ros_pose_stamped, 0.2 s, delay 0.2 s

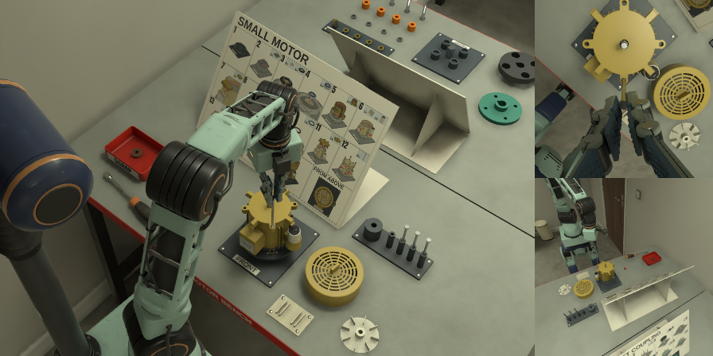R 424 96 282, 0 0 -100, 91 -42 0, 9. Base. Camera -235 -498 1458, 45 42 -78, 69 -72 1
pose: {position: {x: 0.4238, y: 0.0955, z: 0.2816}, orientation: {x: 0.844, y: 0.537, z: 0.000, w: 0.002}}
gripper: {position: 0.0087}
base: {forward: 0.0000, left: 0.0000, turn_left: 0.000}

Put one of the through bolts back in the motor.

pose: {position: {x: 0.4238, y: 0.0955, z: 0.2728}, orientation: {x: 0.791, y: 0.612, z: 0.000, w: 0.002}}
gripper: {position: 0.0000}
